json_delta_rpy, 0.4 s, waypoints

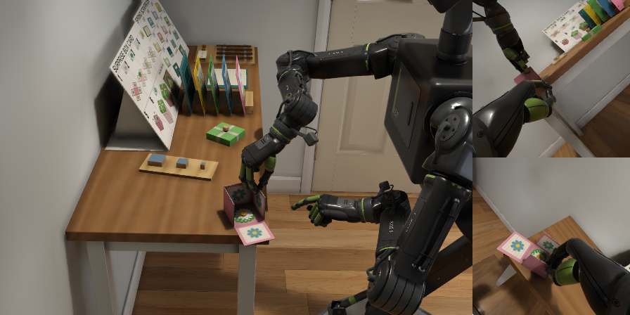R 426 3 867, 3 3 -100, 94 34 3, 0, tips 15 41 124, 23 53 125, 6 53 124, -10 40 62, -21 39 56. L 277 3 755, 50 -15 -85, -82 24 -53, 0, tips 33 -78 95, 29 -110 122, 5 -40 64, -10 -38 58, -22 -37 55. Base. Camera 483 1108 1626, 0 -85 -52, -100 -1 2

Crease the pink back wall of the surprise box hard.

{"right": {"position": {"x": 11.9, "y": -8.5, "z": -0.2}, "rotation": {"roll": -0.1, "pitch": -0.4, "yaw": 17.7}, "thumb": {"thumb_x": 2.1, "thumb_y": 14.7, "thumb_z": -5.8}, "index": {"index_x": -1.8, "index_y": -8.1, "index_z": -2.9}, "middle": {"middle_x": -0.1, "middle_y": -6.5, "middle_z": -3.0}, "ring": {"ring_x": 0.1, "ring_y": 0.4, "ring_z": -4.3}, "little": {"little_x": 0.1, "little_y": -0.1, "little_z": -2.9}}, "left": {"position": {"x": 0.0, "y": -0.2, "z": 0.0}, "thumb": {"thumb_x": -0.1, "thumb_y": -0.2, "thumb_z": 0.2}, "index": {"index_x": 0.0, "index_y": 0.1, "index_z": 0.2}, "middle": {"middle_x": 0.0, "middle_y": 0.0, "middle_z": 0.5}, "ring": {"ring_x": -0.1, "ring_y": -0.1, "ring_z": -0.1}, "little": {"little_x": 0.5, "little_y": -0.3, "little_z": 0.2}}}
